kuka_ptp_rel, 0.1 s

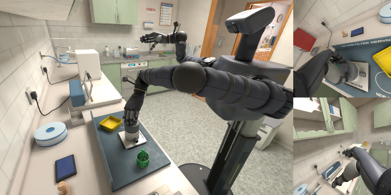R joints 72 76 -27 138 -134 88 -73, 479 -321 464, 81 28 -51, 52 -74 42, 96, tips 15 -12 123, 21 106 124, 4 106 125, -13 107 122, -28 104 102. L joints 105 6 -113 83 82 -98 135, 568 50 140, 0 0 -100, -48 -88 0, 48, tips 15 -15 124, 21 -78 126, 4 -79 125, -12 -79 122, -28 -81 110. Torso joints 744. Camera 541 604 550, -7 -89 -46, -100 6 4

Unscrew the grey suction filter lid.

R: PTP_REL {A1 0.04, A2 0.12, A3 0.10, A4 -0.04, A5 0.17, A6 -0.07, A7 -0.04}
L: PTP_REL {A1 1.58, A2 3.08, A3 -1.26, A4 5.18, A5 -3.78, A6 6.53, A7 -7.50}
L: GRIP(48.3)
